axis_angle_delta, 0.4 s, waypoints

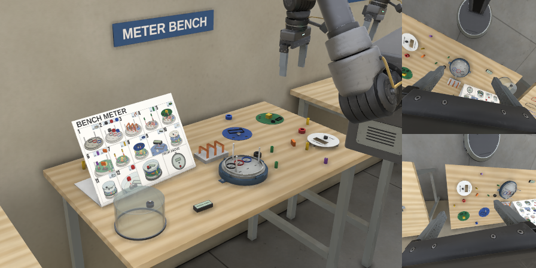R 344 -515 469, 13 18 -97, -5 98 18, 110. L 386 5 466, 0 0 -100, 0 100 0, 110. Base. Camera -227 1258 893, 55 -71 -43, -79 -62 1

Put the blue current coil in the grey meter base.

right position: -1.8 -0.5 -6.5; rotation: 0.64 -0.33 0.70 12.6
left position: 0.0 0.0 0.0
base: 0.0 0.0 0.0
